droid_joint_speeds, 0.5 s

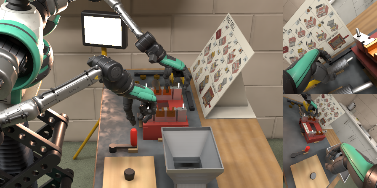R joints -26 82 43 132 89 -63 3, 414 -270 203, 0 0 -100, 82 57 0, 18, tips 15 31 124, 23 63 125, 6 64 125, -10 40 66, -21 39 60. L joints 109 50 -124 106 38 -47 86, 581 194 57, 11 0 -99, -99 0 -11, 44, tips 15 -17 125, 24 -77 126, 6 -76 125, -10 -40 67, -21 -40 59. Torso joints 215. Base. Camera 385 -1299 858, 3 87 -49, 100 -4 0

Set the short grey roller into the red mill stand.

[0.00, 0.00, 0.00, 0.00, 0.00, 0.00, 0.00, 0.81, 0.000, 0.000, 0.000, 0.000, 0.000, 0.000, 0.000, 0.000, 0.000, 0.000, 0.000, 0.000, 0.000, 0.000, 0.000, -0.08, -0.05, -0.04, -0.07, -0.11, 0.06, 0.10, 0.54, 0.000, 0.000, 0.000, 0.000, 0.000, 0.000, 0.000, 0.000, 0.000, 0.000, 0.000, 0.000, 0.000, 0.000, 0.000, 0.001, 0.000, 0.000, 0.000]
